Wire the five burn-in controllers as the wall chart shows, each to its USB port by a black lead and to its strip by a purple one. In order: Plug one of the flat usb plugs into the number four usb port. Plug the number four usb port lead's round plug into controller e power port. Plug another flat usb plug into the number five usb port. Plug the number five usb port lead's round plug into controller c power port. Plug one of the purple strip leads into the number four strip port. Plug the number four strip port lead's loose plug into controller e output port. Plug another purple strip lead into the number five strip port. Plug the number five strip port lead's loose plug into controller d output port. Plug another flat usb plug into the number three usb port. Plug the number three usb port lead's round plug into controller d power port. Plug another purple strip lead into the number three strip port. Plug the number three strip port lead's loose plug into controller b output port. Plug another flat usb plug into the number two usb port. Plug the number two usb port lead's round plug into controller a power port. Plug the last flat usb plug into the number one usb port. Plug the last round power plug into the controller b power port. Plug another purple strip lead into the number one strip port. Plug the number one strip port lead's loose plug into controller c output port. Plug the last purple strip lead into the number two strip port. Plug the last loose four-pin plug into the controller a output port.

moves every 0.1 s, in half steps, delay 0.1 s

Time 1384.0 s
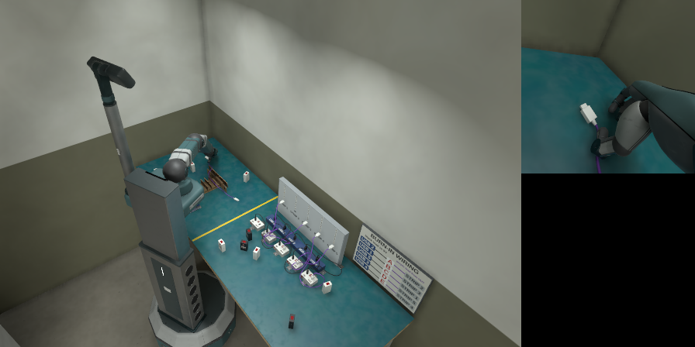C540 R418905764481596518538490592022t517520606i517570608m506544574e413797664

R500494498t500498501
R500486498t500499501
R500472500t500501501
R500462500t500504500
R502450500
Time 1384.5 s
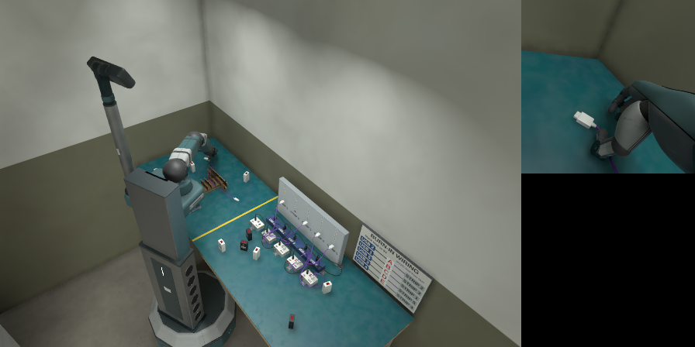C540 R418901764481596519538490592022t517520607i517570608m506544574e413791665

R500444500t500503500
R500444500t500502500
R500454500
R500474500
hold
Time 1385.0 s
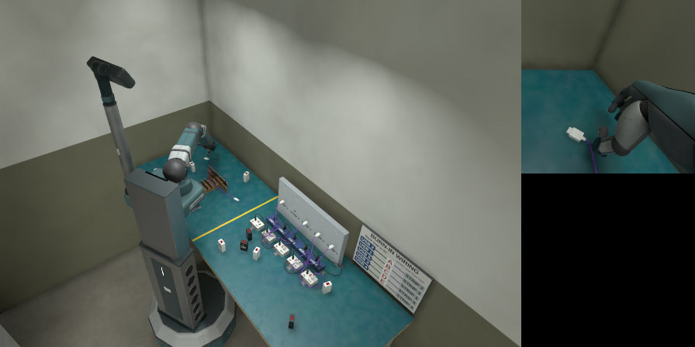C540 R418888764481596519538489592018t517524607i517570608m506544574e413778666

hold
hold
hold
R497508495498502502500
R494520489495502503500
R489534480491504505500
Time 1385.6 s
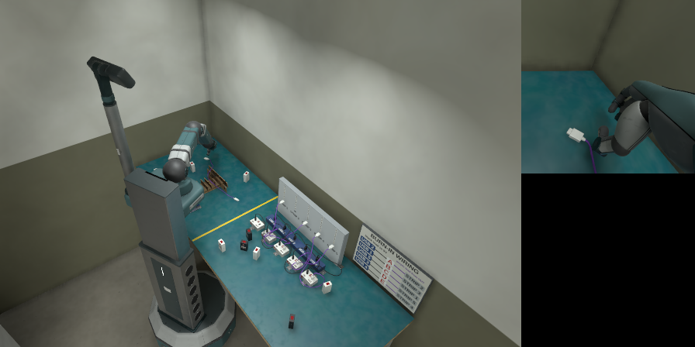C540 R417890763480597517539492592018t517524607i517570608m506544574e413779666

R486542473489504506500
R486538475491504507500
R490526484493502505500
R495512491
hold
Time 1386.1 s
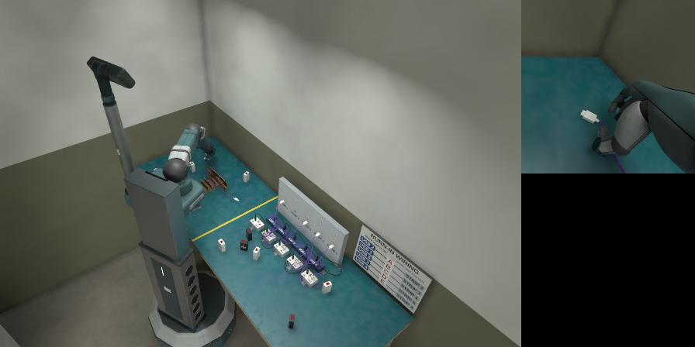C540 R414898758477597511542500591018t517524607i517570608m506544574e412783666

R500500500500500500500
hold
hold
R497504504
R493508507
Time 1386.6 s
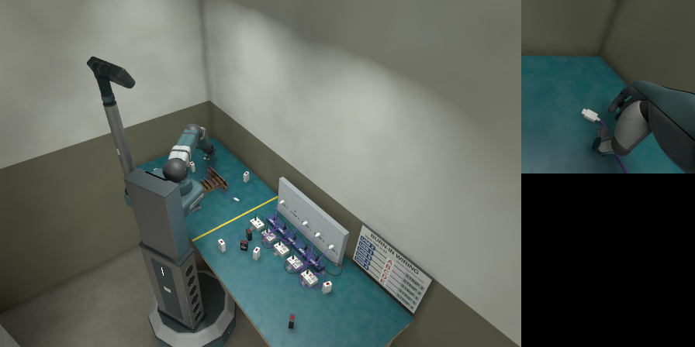C540 R414898758476597511542500591018t517524607i517570608m506544574e412783666

R488514514500498500500
R485518520500496500500
R485522520
R487522516
R490522509502498500500
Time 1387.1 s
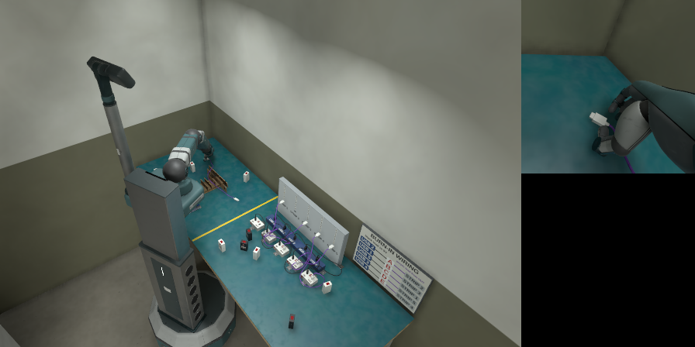C540 R411903762476597510540501592018t517524607i517570608m506544574e410791665

R495520503
R500514502
R500510500
R500506500
hold
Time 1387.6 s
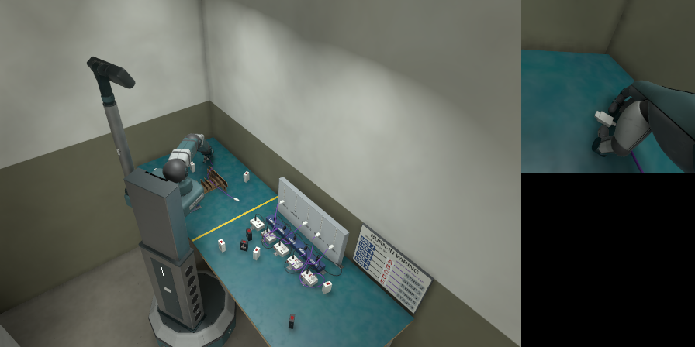C540 R410906763476597510539500592018t517523606i517570608m506544574e410798664

hold
Rt500504500i500495500
hold
Ri500495500
Rt500503500i500495500
Rt500503500i500495500
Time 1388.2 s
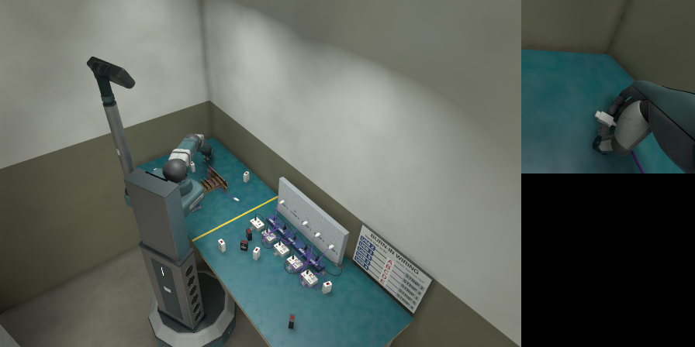C540 R410906763476597510539500592013t517526606i518564608m506544574e410798664

Rt500499500i501495500
Rt500497500i501495500
Ri501495500
Ri500495500
Ri500495500
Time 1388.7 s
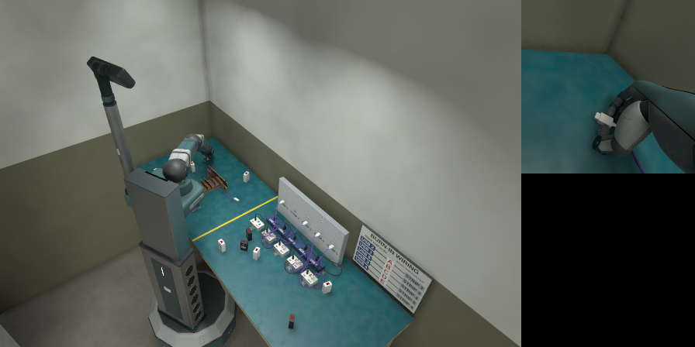C540 R410906763476597511539500592010t517525605i519557608m506544574e410798664

Ri500495500
Ri501495500
Rt499501500i500499499
Rt500504500i501499498m500500498
Rt500506499i501497497m500500497
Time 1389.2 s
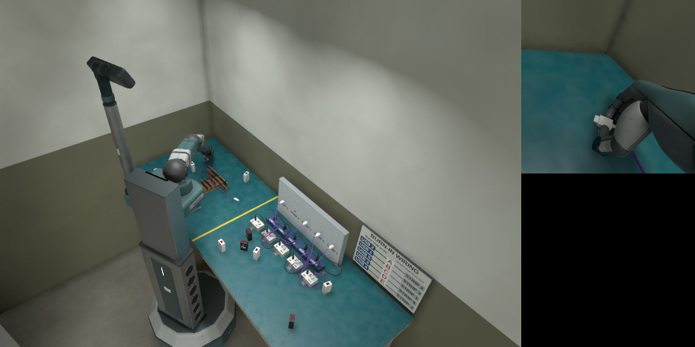C540 R410906763476597510539500592008t517526606i519554607m506544574e410798664

R500504498m500500497
Rt500504499i501493497m500500497
Rm500500497
Ri500493497m500500497
Rm500500497
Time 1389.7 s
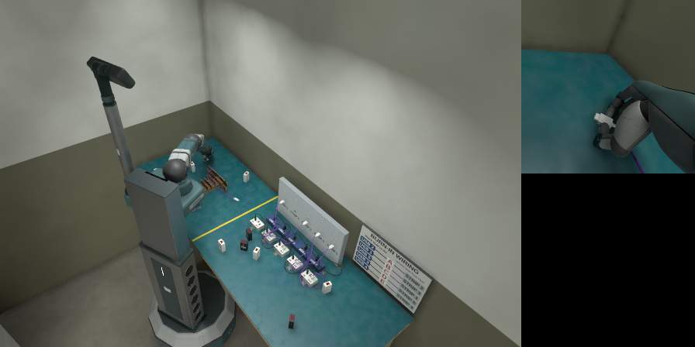C540 R410906763476597511539500592006t518528607i519555608m506544569e410798664

hold
Rm500500497
hold
Rm500500497
R500502498
R500496498
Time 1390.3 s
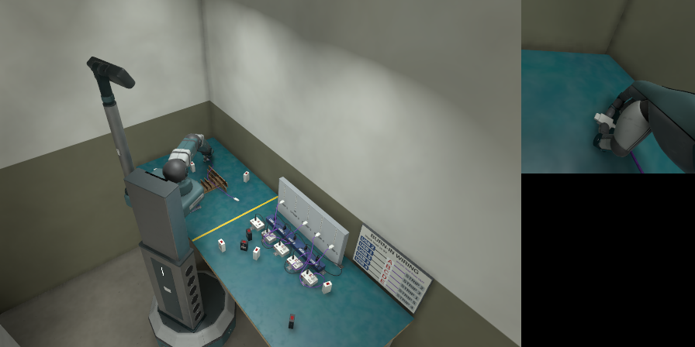C540 R410906763476597511539500592006t518528607i519555608m506544564e410798664

R502486500t499503498m500501499
R502478500t499502498i501494496
R500474498t499500498i501495497
R500472500t499499499i501496498m500500501
R500476500i501495498m500500502
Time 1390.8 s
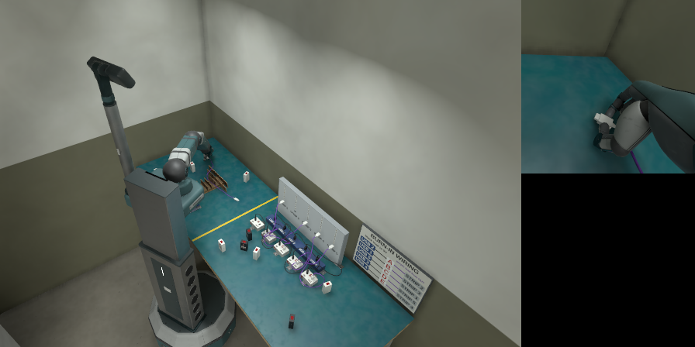C540 R410902763476597511539500592007t518528606i519555609m506545563e410793665

Ri501496498m500500503
Rt499501499
hold
hold
hold
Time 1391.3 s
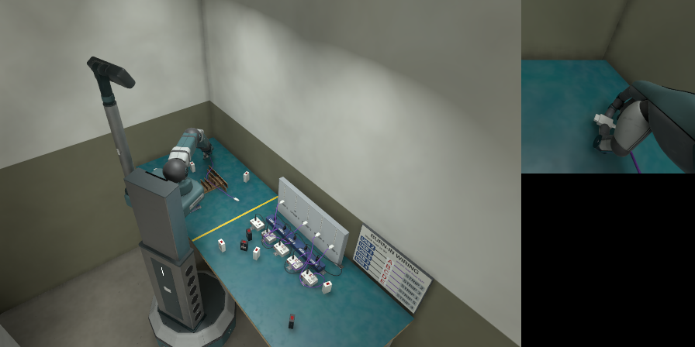C540 R410899763476597510539500592008t517527606i519554608m506545566e410789665

R503492496t500502499
R507484495t500504499i501495497m500500499
R514472490500502500500m500500498
R519464485498502500500i501493497
R522452479498502500500i501493496m500500498
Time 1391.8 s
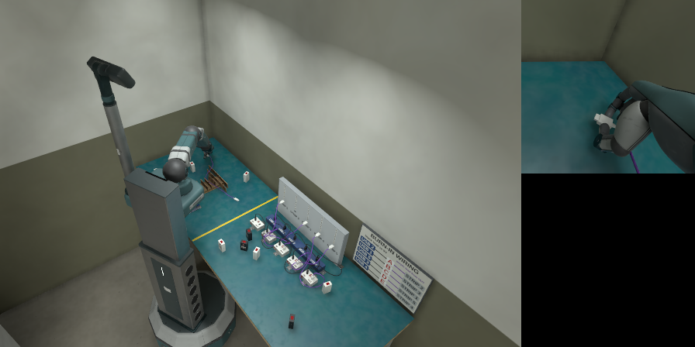C540 R412895761477597511540500592007t518529607i519555609m506545565e411782666

R525446474498502500500t500503498i501492496
R525444470500504500500i501492495
R522444467t500505497i501491494
R516446462498502500500t500506497i502490494
R513446460498502500500t500507496i503489493
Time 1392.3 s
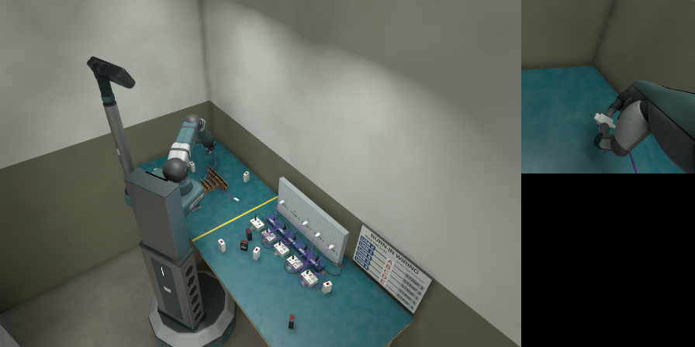C540 R418881754478597511543499590006t518529607i518556609m506545563e414762664

R511448457i503487492
R509448455500502500500t499507495
R508450455
R508450455498502500500i503486491
R508448455498502500500
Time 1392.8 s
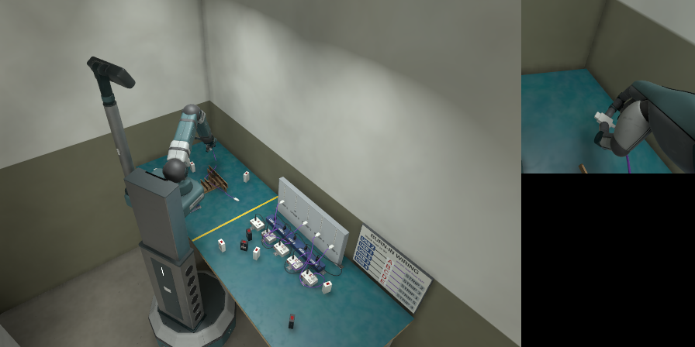C540 R420868742478597512544499590005t518531608i518557610m506545563e415744657

R508448455498504502500
R506448454
R506450454500502500500
R506450454500502500500
R506450454
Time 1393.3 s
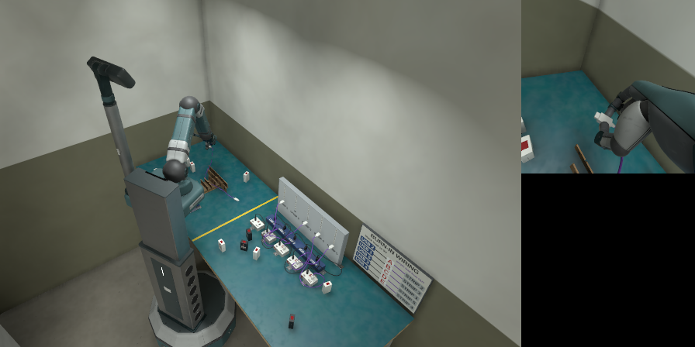C540 R422854730478597513547499588005t518531608i519557610m506545563e415729648

R504450454498502500500
R504450452498502500500
R504452452
R502452452498502502500
R502450452498502502500
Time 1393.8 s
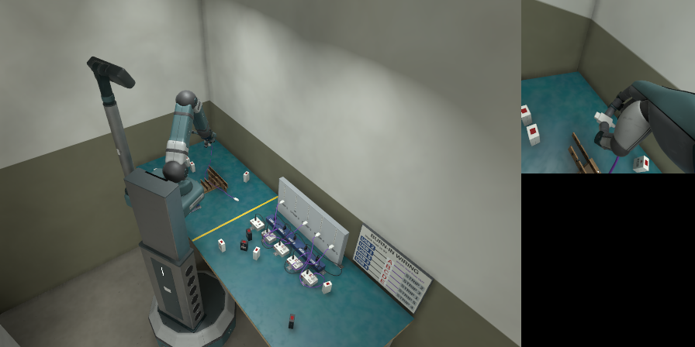C540 R423841718479597513548499588005t518531608i519557610m506545563e414716636

R502450452498502502500
R502452452498502500500
R504452454498502500500
R509452455496504501500
R515452456494506501500
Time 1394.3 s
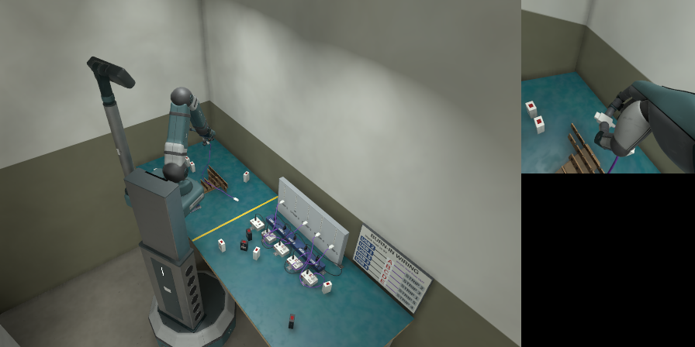C540 R424828705479597512551500586005t518531608i519557610m506545563e412705621

R523452459494508501500
R529454462494508501500
R533454461491510503500
R535454461491510503500
R535454461491510503500
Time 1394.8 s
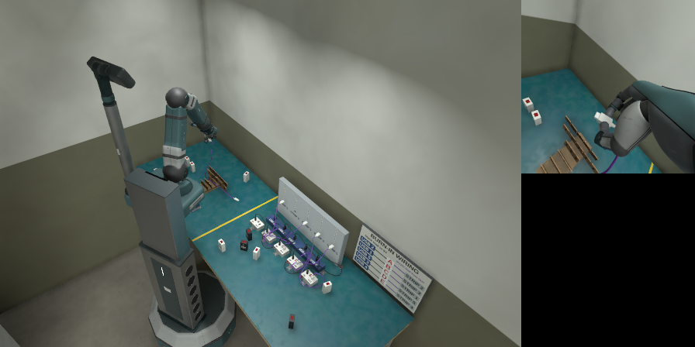C540 R430816694478597508557506582005t518531608i519557610m506545563e411698605

R535454461491510503500
R535454461493512503500
R535454461493512503500
R537452461491510503500
R540452466491510503500
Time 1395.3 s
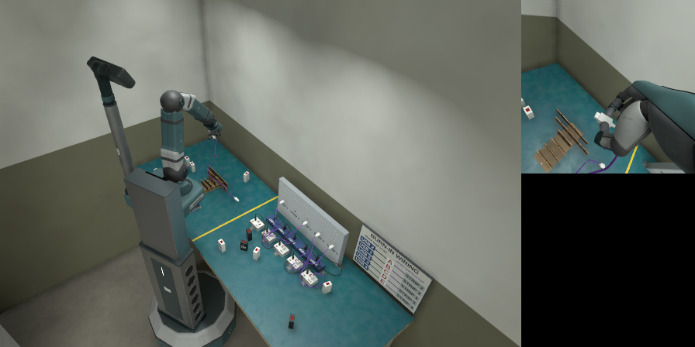C540 R438803684476597505565512575005t518531608i519557610m506545563e408695591

R542452468491512503500
R543452471493514503500
R546452469493514503500
R544452469491514503500
R544454469491512505500
